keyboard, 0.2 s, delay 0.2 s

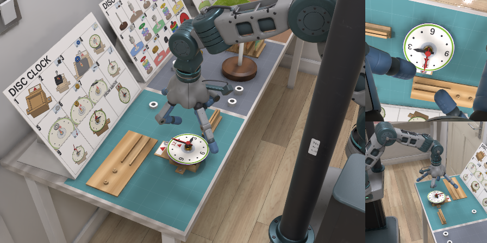R 10 780 842, 0 100 4, -86 2 -51, 40, tips 0 -30 128, 124 0 138, 0 29 127, -124 0 138. Base. Camera 920, 0 68 73, 100 1 0

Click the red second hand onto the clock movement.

esc
